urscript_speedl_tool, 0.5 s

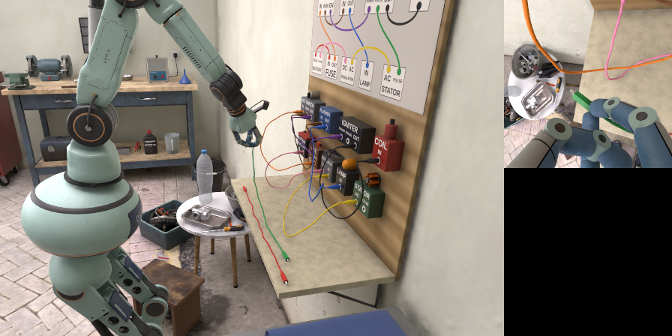R 8 375 1179, 32 83 46, -10 51 -85, 16, tips 0 28 100, 8 6 146, -6 7 145. Base. Camera 547, 0 37 93, 100 -1 0

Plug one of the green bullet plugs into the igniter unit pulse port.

speedl(in_tool([0.127, 0.042, -0.138, -0.18, 0.65, 0.18]), a=5)
rq_move(232)
set_thumb([0.000, 0.000, 0.000])
set_index([0.000, 0.000, 0.000])
set_middle([0.000, 0.000, 0.000])
set_base([0.000, 0.000, 0.000])
